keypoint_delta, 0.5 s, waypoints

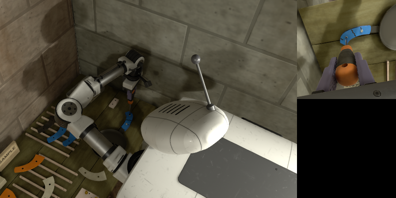R 13 1052 927, -1 100 1, -41 0 -91, 30. Base. Camera 1237, 7 76 65, 100 -9 0

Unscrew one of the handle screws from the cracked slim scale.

R500495500495501492504500508 B500500500
